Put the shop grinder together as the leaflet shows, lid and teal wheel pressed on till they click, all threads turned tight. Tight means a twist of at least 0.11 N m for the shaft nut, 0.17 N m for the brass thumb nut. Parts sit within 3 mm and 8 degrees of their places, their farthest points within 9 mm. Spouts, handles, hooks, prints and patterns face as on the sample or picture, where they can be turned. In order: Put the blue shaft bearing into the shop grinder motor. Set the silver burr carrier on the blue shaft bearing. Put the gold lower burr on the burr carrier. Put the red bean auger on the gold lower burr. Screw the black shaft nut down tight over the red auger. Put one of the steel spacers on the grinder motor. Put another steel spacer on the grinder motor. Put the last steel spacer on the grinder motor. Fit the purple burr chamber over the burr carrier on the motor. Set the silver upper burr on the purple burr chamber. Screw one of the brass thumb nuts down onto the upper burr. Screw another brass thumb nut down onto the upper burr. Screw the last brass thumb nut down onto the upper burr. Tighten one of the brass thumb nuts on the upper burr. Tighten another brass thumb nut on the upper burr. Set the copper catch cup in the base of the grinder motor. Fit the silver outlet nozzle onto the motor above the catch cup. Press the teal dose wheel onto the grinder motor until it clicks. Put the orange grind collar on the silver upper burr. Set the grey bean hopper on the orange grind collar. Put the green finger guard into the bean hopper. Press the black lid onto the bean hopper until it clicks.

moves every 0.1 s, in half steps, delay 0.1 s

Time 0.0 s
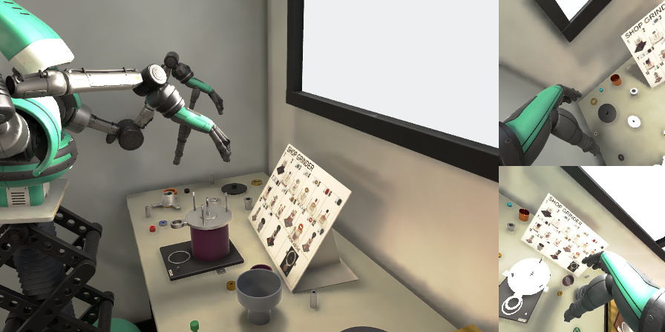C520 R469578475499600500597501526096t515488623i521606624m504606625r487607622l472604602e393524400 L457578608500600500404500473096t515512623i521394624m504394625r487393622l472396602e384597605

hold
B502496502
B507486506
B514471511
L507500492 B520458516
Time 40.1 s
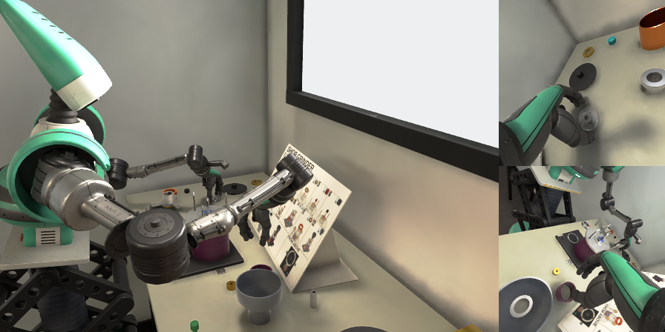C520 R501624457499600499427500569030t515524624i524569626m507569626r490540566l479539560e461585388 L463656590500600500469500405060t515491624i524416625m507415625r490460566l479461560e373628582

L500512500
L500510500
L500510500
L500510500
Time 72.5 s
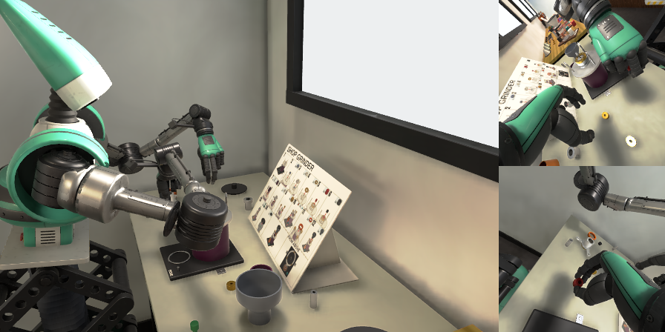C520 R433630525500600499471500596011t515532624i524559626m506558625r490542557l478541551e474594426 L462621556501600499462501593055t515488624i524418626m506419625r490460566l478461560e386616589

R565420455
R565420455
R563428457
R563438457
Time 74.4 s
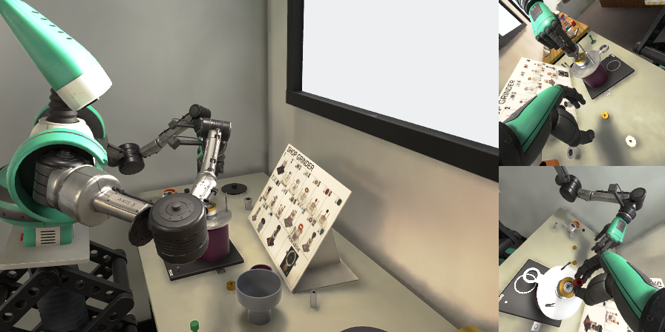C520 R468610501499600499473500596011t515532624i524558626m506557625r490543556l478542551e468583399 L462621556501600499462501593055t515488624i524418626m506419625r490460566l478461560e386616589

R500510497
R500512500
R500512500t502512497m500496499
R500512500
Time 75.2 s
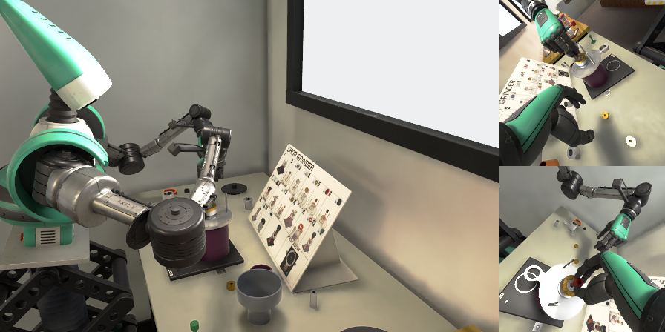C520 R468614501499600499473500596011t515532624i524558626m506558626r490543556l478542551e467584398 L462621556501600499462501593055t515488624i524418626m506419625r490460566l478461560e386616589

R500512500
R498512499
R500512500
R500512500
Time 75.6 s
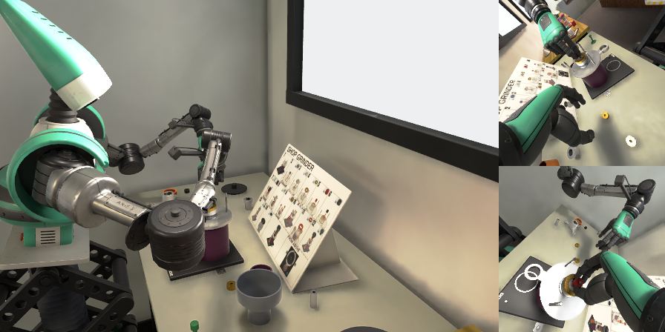C520 R468617501499600499473500596011t515532624i524558626m506558626r490543556l478542551e467585397 L462621556501600499462501593055t515488624i524418626m506419625r490460566l478461560e386616589

R500512500
R498510499
R498510499
R500508500
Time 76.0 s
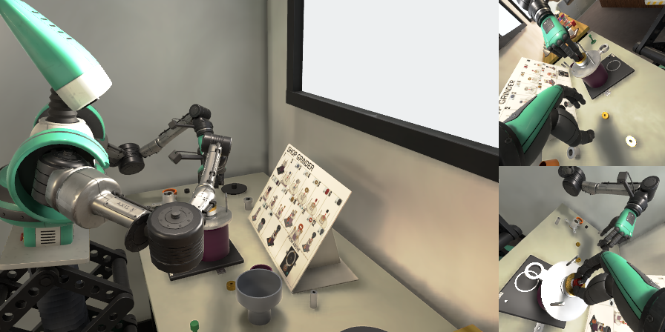C520 R468619501499600499473500596011t515532624i524558626m506558626r490543556l478542551e467586397 L462621556501600499462501593055t515488624i524418626m506419625r490460566l478461560e386616589

R500500500
hold
hold
hold
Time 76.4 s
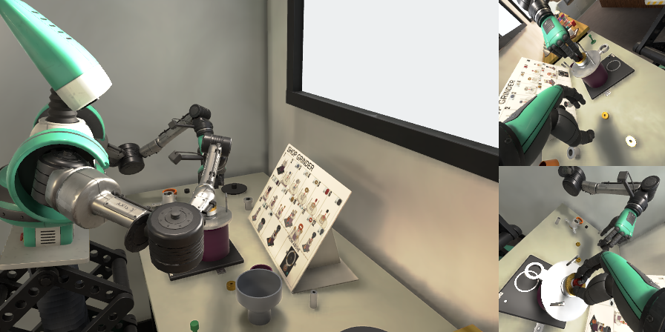C520 R468619501499600499473500596011t515532624i524558626m506557626r490543556l478542551e467586397 L462621556501600499462501593055t515488624i524418626m506419625r490460566l478461560e386616589

hold
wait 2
Rt500505499i499496499m500498499
R500498500500498500500t500499500i500501500m500501500
hold
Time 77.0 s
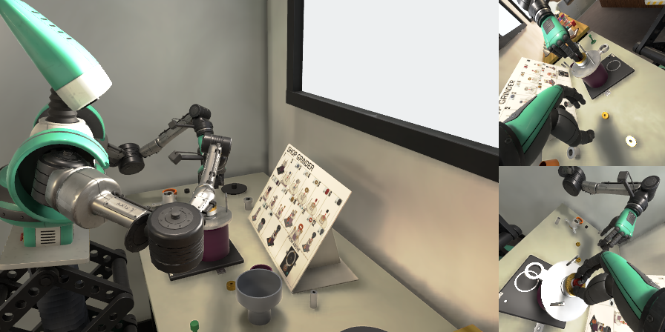C520 R468619501499600499473500596011t515532625i524558626m506557626r490543556l478542551e467586397 L462621556501600499462501593055t515488624i524418626m506419625r490460566l478461560e386616589

R500498500500500500500t500499500i500502500m500502500
Rt500498500i500502500m500502500
R498496499t500497500i500503500m500504500
R500484500t500493500i500508500m500510500r500498503l500499503
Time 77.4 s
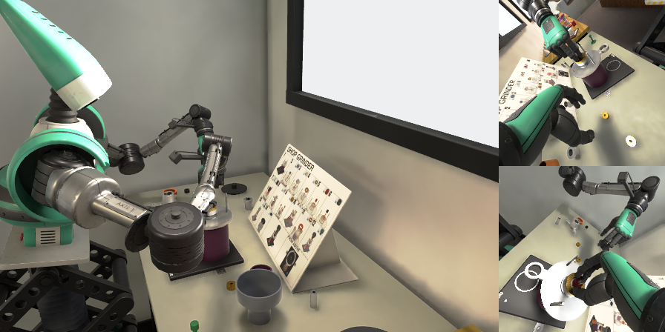C520 R468619501499600499473500596015t515530625i524561626m506560626r490543556l478542551e467586397 L462621556501600499462501593055t515488624i524418626m506419625r490460566l478461560e386616589

R500470500t500496500m500508500r500498506
R500456500i499505500r500498506l501497504
R499452502r500500503l501499504
R499458502r500500502l500499504
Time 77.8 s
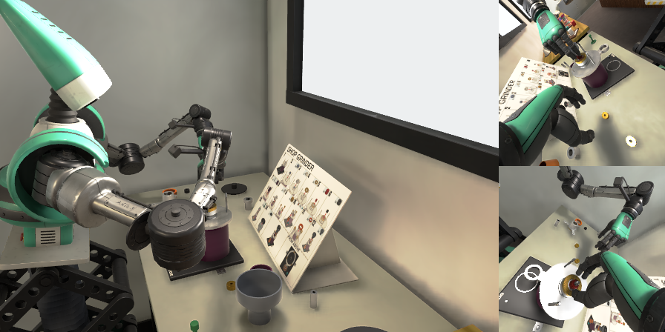C520 R468614501499600499473500596029t515525625i524568626m506568626r490540561l478540554e467585398 L462621556501600499462501593055t515488624i524418626m506419625r490460566l478461560e386616589

R500470500500498500500r500500502
R501484498r500500502l500500502
Rr500500502l501500502
Rr500500502
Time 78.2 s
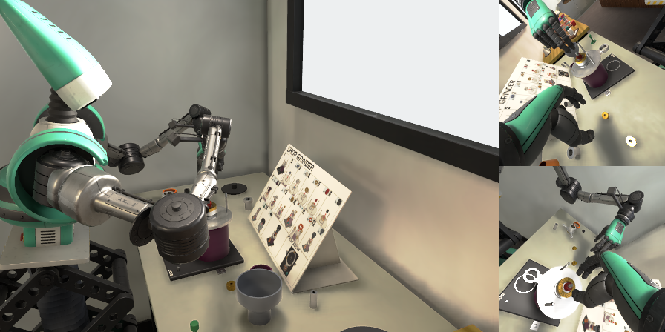C520 R468607501499600500472500596029t515525625i523569626m506569626r490540564l478539558e469583399 L462621556501600499462501593055t515488624i524418626m506419625r490460566l478461560e386616589

Rr500500502
R499500502
R499500504 L500500503 B499499500
R499500507 L501500508 B499496500
R500498513 L500498513 B498494501
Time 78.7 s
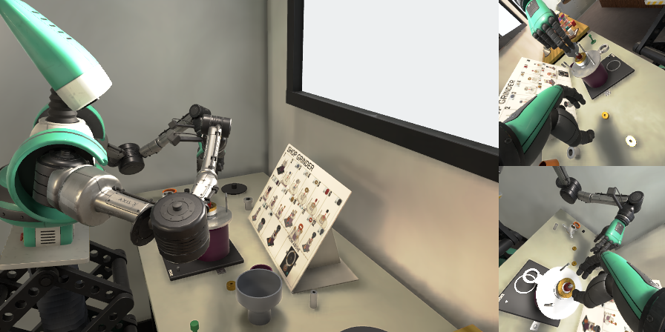C520 R468607501499600499472500596029t515525625i523569626m506569626r490540566l479539560e469583399 L462621556501600499462501593055t515488624i524418626m506419625r490460566l478461560e386616589

R500498516 L501498517 B496491501
R500500521 L502498523 B495489501
R499498526 L499498526 B495487500
R499498528 L501498527 B495486501
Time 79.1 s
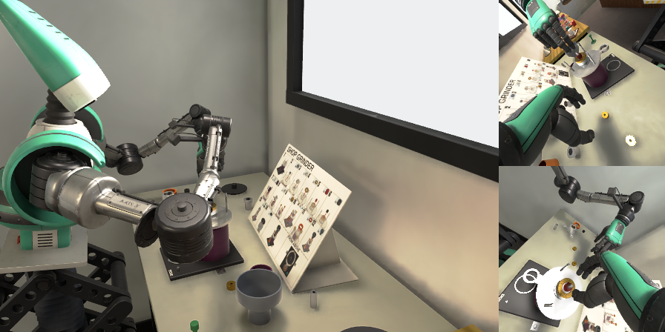C520 R468607501499600499471500596029t515525625i523569626m506569626r490540566l479539560e470583399 L462621556501600499462501593055t515488624i524418626m506419625r490460566l478461560e386615586

R501500530500502500500 L502500531 B494486501
R501500530 L501500533 B494485501
R499500528 L498500530 B494486501
R499500528 L501500527 B494486501
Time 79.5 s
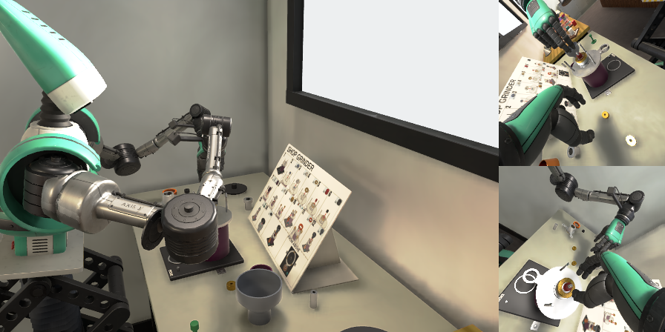C520 R468607501499600499472501596029t515525625i523569626m506569626r490540566l479539560e473583399 L462621556501600499462501592055t515488624i524418626m506419625r490460566l478461560e385614581

R500500524 L500498524 B494488501
R499498523e506492518 L500498521500502500500 B495490501
R498498517 L501500517 B497492501
R500498513 L501500514 B498494500
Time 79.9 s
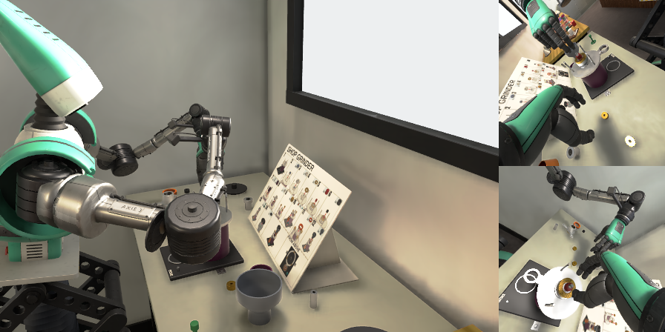C520 R467607501499600499472501596029t515525625i523569626m506569626r490540566l479539560e474583399 L462620556501600499462501593055t515488624i524418626m506419625r490460566l478461560e384613577

R502500507
hold
hold
hold
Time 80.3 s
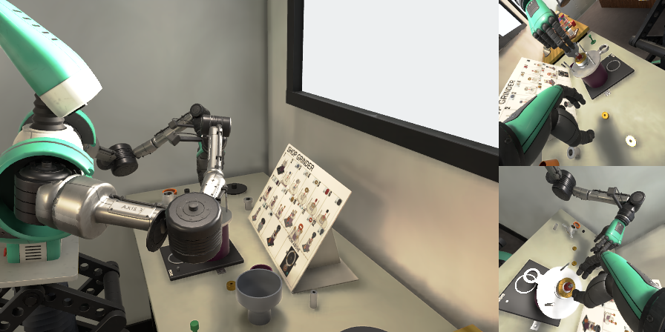C520 R468607501499600499472500596029t515525625i523569626m506569626r490540566l479539560e475583399 L462621556501600499463501593055t515488624i524418626m506419625r490460566l478461560e384612575

hold
hold
hold
R500500500 L500500500
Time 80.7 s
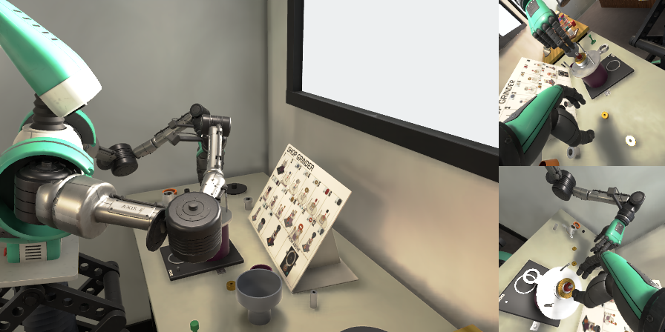C520 R468607501499600499472500596029t515525625i523569626m506569626r490540566l479539560e475583399 L462621556501600499463501593055t515488624i524418626m506419625r490460566l478461560e384612575

Re496496499 L500502500e497494497
R500502500e494490498 Le494488495
Re491484495 Le490482494
Re491484495 Le490480494
Re488480495 Le488476492
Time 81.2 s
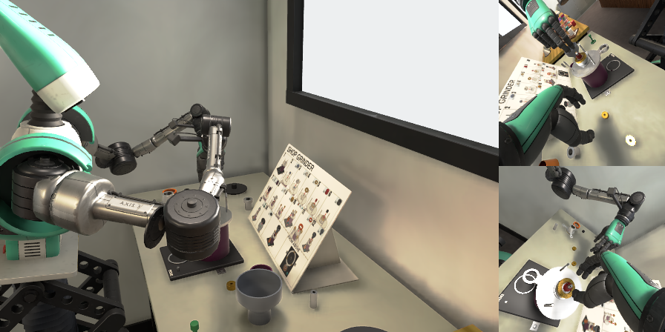C520 R468607501499600499472500596029t515525625i523569626m506569626r490540566l479539560e474581398 L462621556500600499463501593055t515488624i524418626m506419625r490460566l478461560e383610575

Re488476495 Le488474490
Re485474495 Le486470488
Re485472495 Le486466488
Re485470495 Le486464488
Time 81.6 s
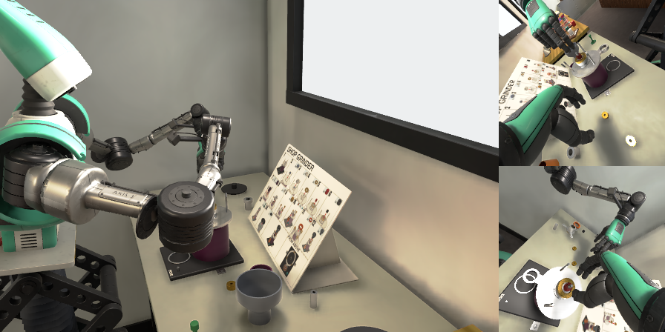C520 R468607501499600499472501596029t515525625i523569626m506569626r490540566l479539560e471576397 L462621556500600499463501593055t515488624i524418626m506419625r490460566l478461560e381605573

R500502500e485470495 Le486464488
Re486470498 Le488464487
Re486470498 Le488464487
Re486470498 Le489464488
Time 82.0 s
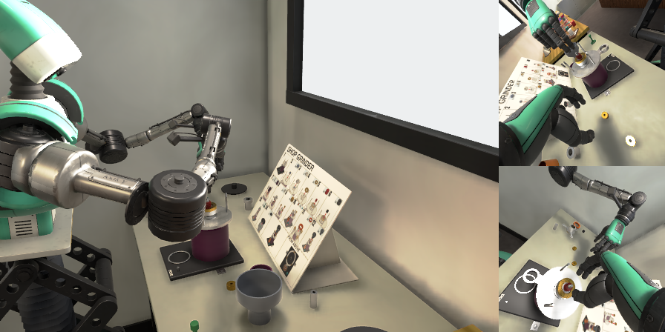C520 R468607501499600499472501596029t515525625i523569626m506569626r490540566l479539560e468570397 L462621556500600499463501593055t515488624i524418626m506419625r490460566l478461560e378597570

R500500500e486470498 Le492464488
Re487470500 Le492462488
R500498500e487470500 Le492462488
Re487470500 Le494464489
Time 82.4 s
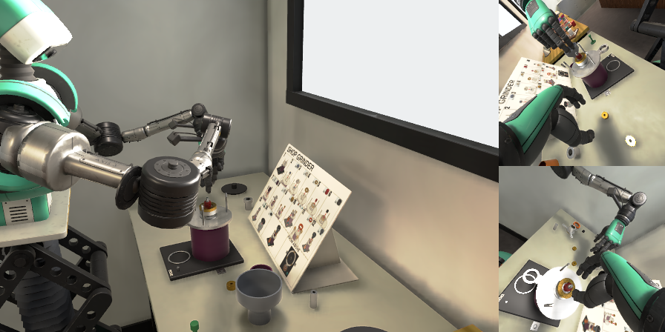C520 R468608501499600499472501596029t515525625i523569626m506569626r490540566l479539560e465564396 L462621556500600499463501593055t515488624i524418626m506419625r490460566l478461560e377590568

Re489470501 Le495464488
Re489472501 L500498500e496466489
Re492476501 Le497472492
R500500500e493482502 Le498478493
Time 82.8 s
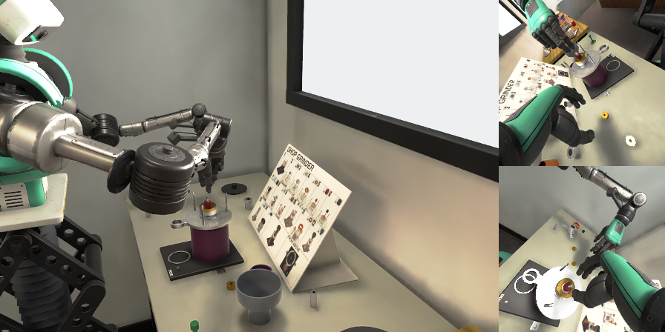C520 R468607501499600499472501596029t515525625i523569626m506569626r490540566l479539560e463558397 L462621556500600499463501593055t515488624i524418626m506419625r490460566l478461560e376582566

Re494488500 Le498484496
R500496500 L500496500
Re497494500 Le500492497
hold
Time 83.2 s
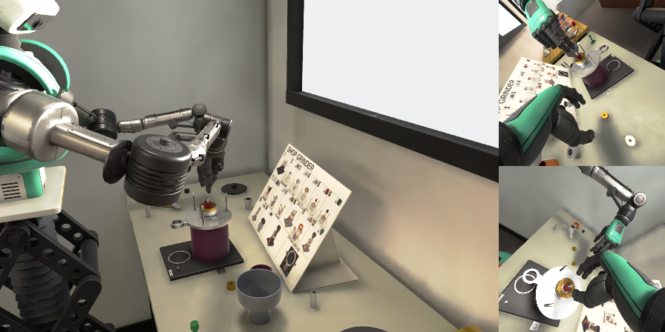C520 R468607501499600499472501596029t515525625i523569626m506569626r490540566l479539560e462555397 L462621556500600499463501593055t515488624i524418626m506419625r490460566l478461560e375578565

hold
hold
hold
L500498500
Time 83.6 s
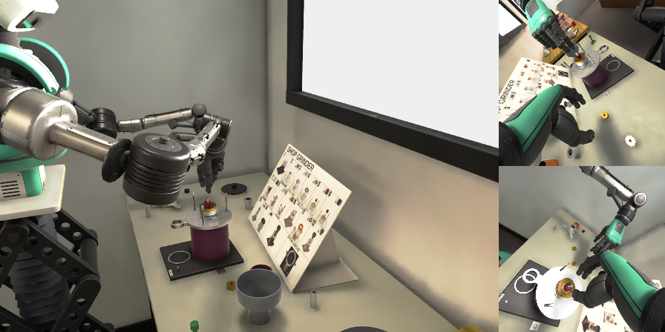C520 R468608501499600499472501596029t515525625i523569626m506569626r490540566l479539560e462554397 L462621556500600499463501593055t515488624i524418626m506419625r490460566l478461560e376578564

R500494500i500501500 L500496500t500497500i500503500m500503500
R503484497 L497486503500496500500t500491500i500508500m500508500
R508474491500502500500 L494476510502490501500t500498500i500501500m500501500
R517476477500506500500 L489480519502482501500t500494499i500503499m500503499r500500499l501500499
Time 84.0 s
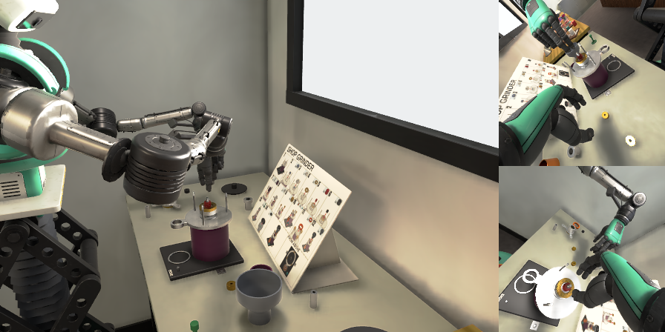C520 R468606501499600499472500596029t515525625i523569626m506569626r490540566l479539560e462554397 L462619557500600499461501592045t515483624i524423626m506424625r490460566l478461560e375578564

R527484462500512500500 L484494531500474500500t500498500i500504500m500504500r500500501l501500500
R541498443500516500500 L480508538500466500500t500496500m500505500
R553508429500520500500 L476518543500462500500t500497500i500505500m500504500r500500501
R559516419500522500500 L476524543500460500500t500499500i500501500m500501500
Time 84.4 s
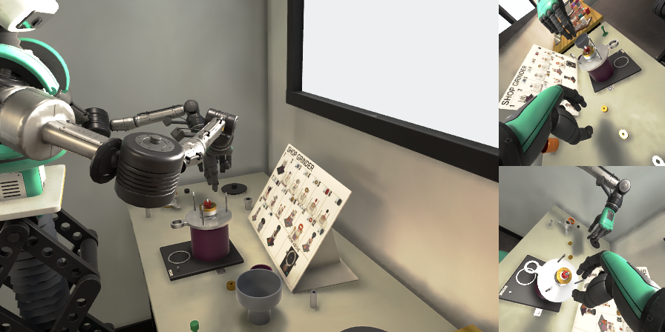C520 R475604492499600499481500598029t515525625i523570626m506569626r490540566l479539560e461552390 L459619563500600500444500583038t515480624i524427626m506427625r490460566l479461559e369578567

R560516417500524500500 L477524546500460500500t500495499i500503499m500503499r500500498l500500499
R562516416500524500500e476484442 L477524546500460500500t500501500i500501500m501500500r500500499l499500500
R563516417500522500500 L477524546501460498500t500496500i500503500m500502500l500500499
R561514420500522500500 L478524544501460498500t500500501i500500501m500500501r500500501l500500501
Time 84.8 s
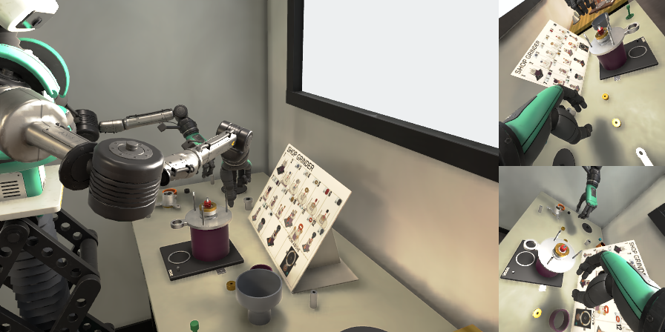C520 R487607475499600500497500600029t515525625i523570626m506569626r490540566l479539560e456551377 L454624573500600500423500563034t515478624i524429625m506429625r490460565l478461559e359579568

R555516426498520499500 L478524544500460500500t500497500i500501500m500501500l501500500
R545516438498518499500 L477524546500460500500t500501500i500499500
R536516452500514500500 L477524546502460501500
R526516467500510500500 L477524546502460501500m500499500
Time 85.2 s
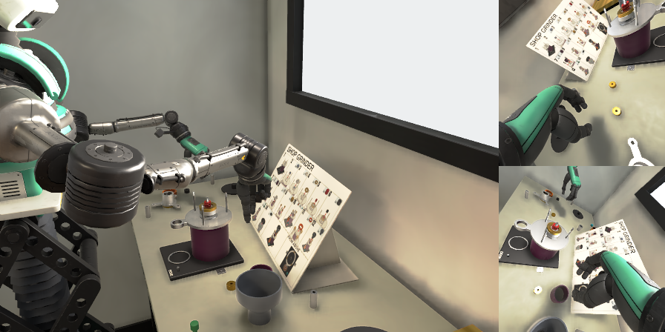C520 R498611461499600500511500599029t515525625i523570626m506569626r490540566l479539560e451549370 L449629582500600500408500539032t515476624i524430625m506430625r490460566l479461559e350580567

R515512479500506500500 L478524544500460500500
R508506491 L477524546500460500500
R503502497 L477524546500460500500
L475524544502460501500
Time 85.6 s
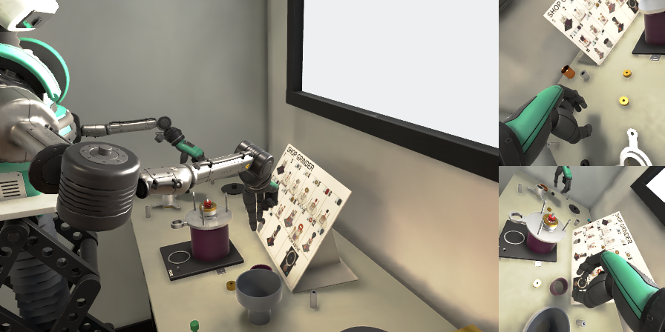C520 R501613457499600500515500599029t515525625i523570626m506569626r490540566l479539560e450549368 L444634591500600500401500511033t515477624i524429625m506429625r490460566l479461559e344581566

L476524543502460501500
L478524544500460500500
L478524544500460500500
L477524546500460500500
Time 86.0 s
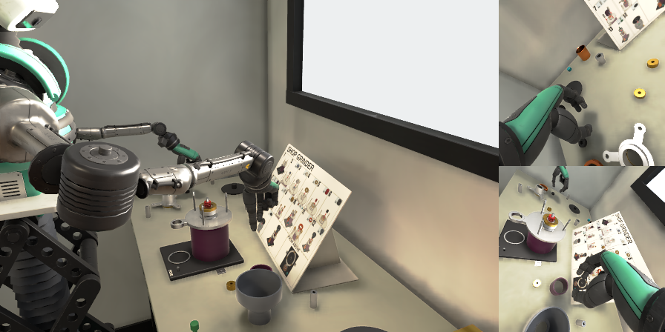C520 R501613457499600500515500599029t515525625i523570626m506569626r490540566l479539560e450549368 L440639600500600499401500483033t515477624i524429625m506429625r490460566l479461559e340582564

L478524544502460501500
L478522544502462501500
L478522541502464501500
L480524536502468501500
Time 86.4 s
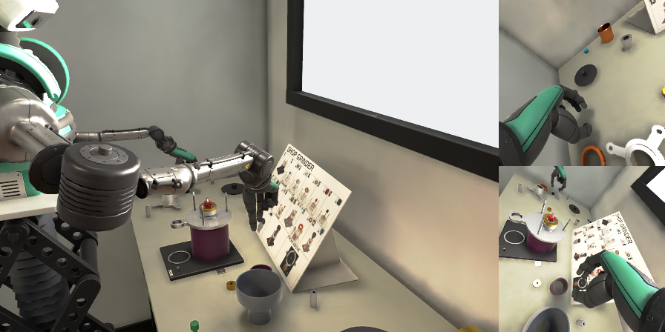C520 R501613457499600500515500599029t515525625i523570626m506569626r490540566l479539560e450549368 L435644610500600500410500457033t515477624i524429625m506429625r490460566l479461559e339584561

L485526529500472500500
L490520521501480498500
L493514515503488500500
L496508507502494501500
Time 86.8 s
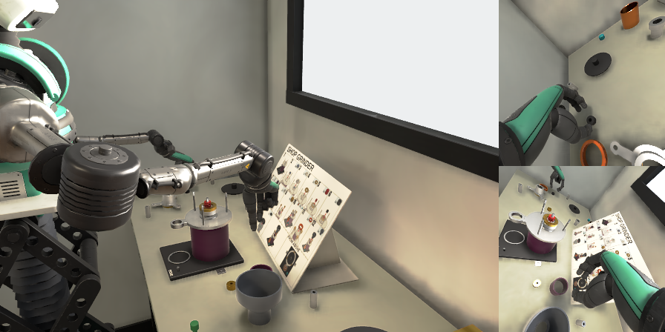C520 R501613457499600500515500599029t515525625i523570626m506569626r490540566l479539560e450549368 L432649615500600500419500441033t515477624i524429625m506429625r490460566l479461559e341587558

hold
L500500500
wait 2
L500510503
L500524503
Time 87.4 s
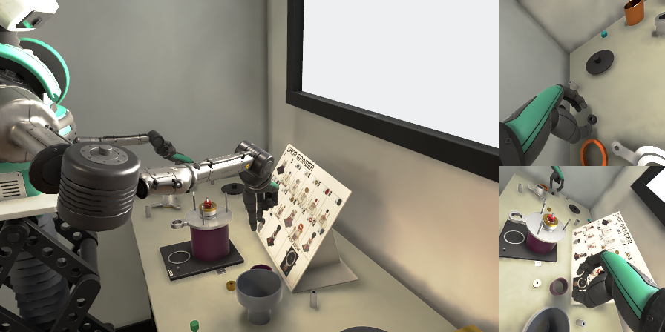C520 R501613457499600500515500599029t515525625i523570626m506569626r490540566l479539560e450549368 L432650616500600500420500440033t515477624i524429625m506429625r490460566l479461559e341587558

L502534501
L502538501
L500532500
L500522500
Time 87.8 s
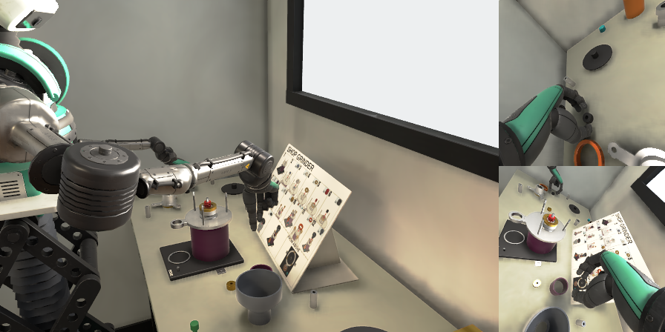C520 R501613457499600500515500599029t515525625i523570626m506569626r490540566l479539560e450549368 L432657616499600500420499440033t515477624i524429625m506429625r490460566l479461559e344588557

hold
L500504500
hold
Lt500495500i500505500m500504500
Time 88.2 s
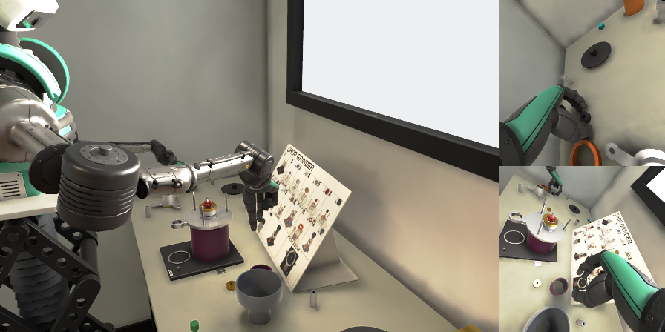C520 R501613457499600500515500599029t515525625i523570626m506569626r490540566l479539560e450549368 L432659616500600500420500440033t515477624i524429625m506429625r490460566l479461559e345589556

hold
Li500505500m500504500
Lt500496500i500506500m500504500
Lt500497500i500505500m500504500
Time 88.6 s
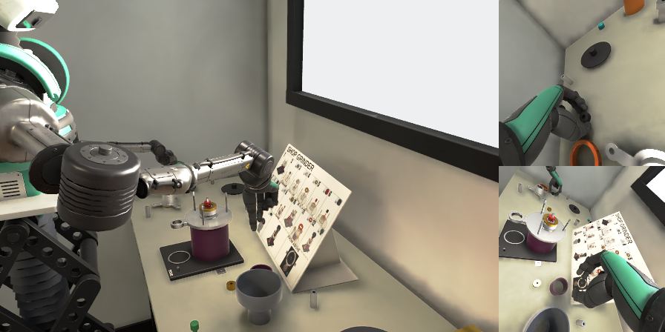C520 R501613457499600500515500599029t515525625i523570626m506569626r490540566l479539560e450549368 L432659616500600500420500440024t515473624i524434625m506433625r490460566l479461559e345589556

Lt500496500i500506500m500504500
Lt499496500i500506500m500504500
Lt500501500i500501499m500504500
Li499500499m500505500
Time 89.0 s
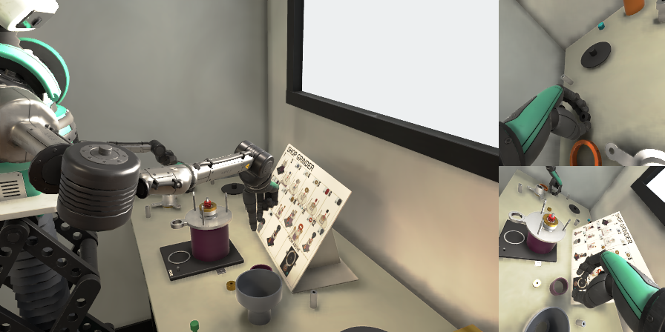C520 R501613457499600500515500599029t515525625i523570626m506569626r490540566l479539560e450549368 L432659616500600500420500440017t515470625i524440626m506438625r490460566l479461559e345589556

Lt501497499i499503499m500500499
Lt500491498i499506499m500500499r500500499
Lt500488497i499507499m500501499r500500497l500500497
Lt500491498i499505499
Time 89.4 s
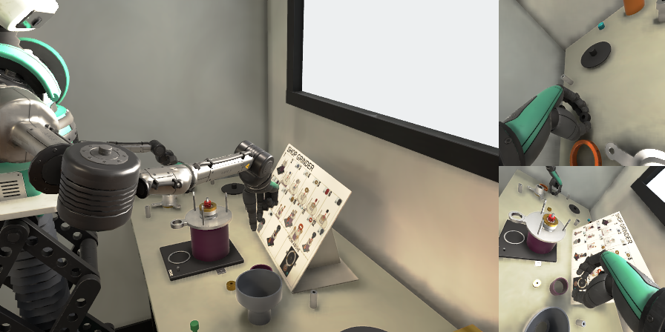C520 R501613457499600500515500599029t515525625i523570626m506569626r490540566l479539560e450549368 L432659616500600500420500440016t514470624i524441626m506438625r490460566l479461559e345589556

Lt502492498i499506498m500503499r500500497
Lt502491498r500500497l501500498
Lr500500497l501499498
Lr500500497l501499498
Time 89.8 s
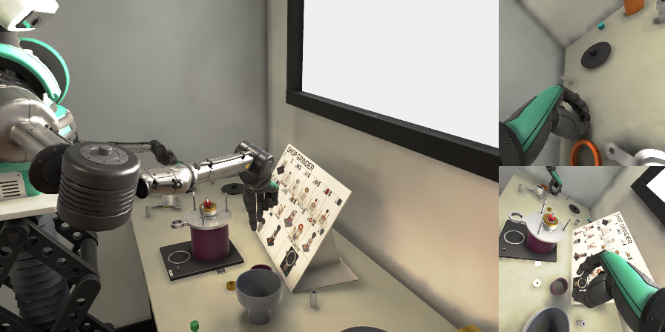C520 R501613457499600500515500599029t515525625i523570626m506569626r490540566l479539560e450549368 L432659616500600500420500440015t514470624i524441626m507439625r490460562l479461556e345589556

L501490496t503490498r500500497l500500498
L502472491i499506498m499503499l500500498
L507456474r500499498l500500498
L515450452i498507498m500504499l500499498
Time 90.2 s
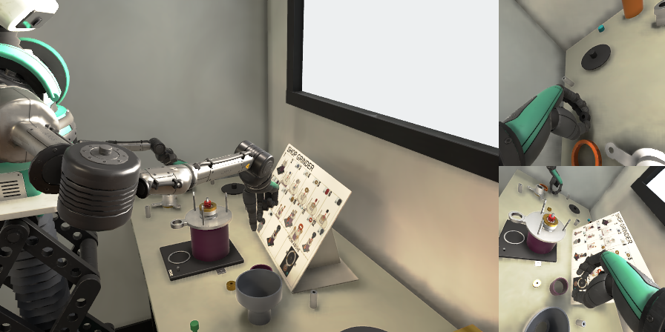C520 R501613457499600500515500599029t515525625i523570626m506569626r490540566l479539560e450549368 L432655615500600500420500440015t515469624i524441626m506439625r491460559l479460553e344589556

L523452425t502489497r499499498
L530452407t502488497i498508498r499499499
L533454397i499509497r499499499l500499499
L532452395
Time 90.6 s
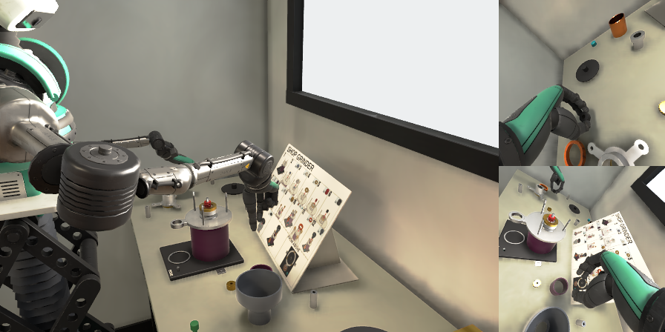C520 R501613457499600500515500599029t515525625i523570626m506569626r490540566l479539560e450549368 L437646599500600501420500440014t515469624i524441626m506439625r490459557l479459551e340591552

L532452395r500498499
L532452395
L533454397
L535454395
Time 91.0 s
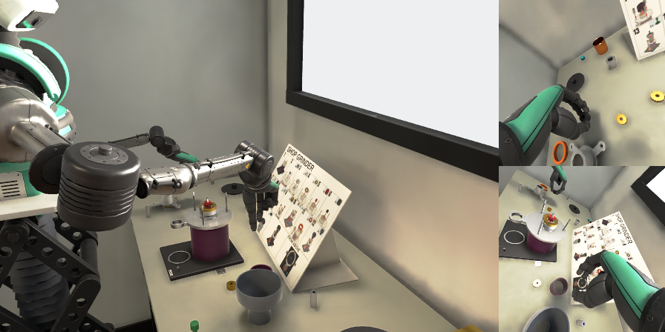C520 R501613457499600500515500599029t515525625i523570626m506569626r490540566l479539560e450549368 L444636578500600501420500440014t514469624i525442626m507439625r490457556l478458551e341595545

L533452394
L533452394
L532452395
L532452395
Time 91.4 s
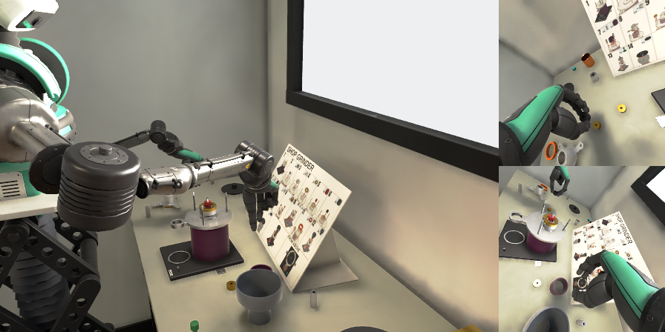C520 R501613457499600500514500599029t515525625i523570626m506569626r490540566l479539560e450549368 L450626556500600501420500440014t514469624i525442626m507439625r490457556l478458551e347598539

L533452397
L533454394
L533454394e563500485
L533452394e570492505
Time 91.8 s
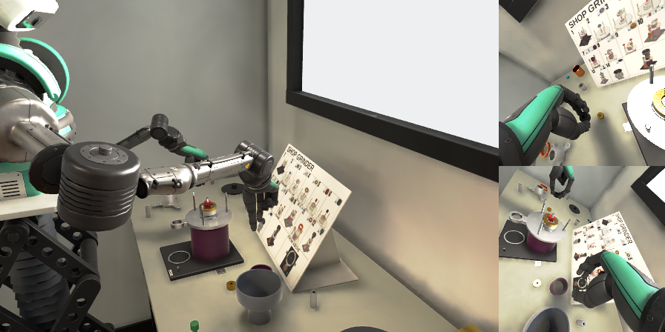C520 R501613457499600500515500599029t515525625i523570626m506569626r490540566l479539560e450549368 L457617535500600500420500440014t514469624i525442626m507439625r490457556l478458551e357601531

L532456398e577484518
L532462398t504488497e582476518
L528474406e574476506
L525488419e555486482
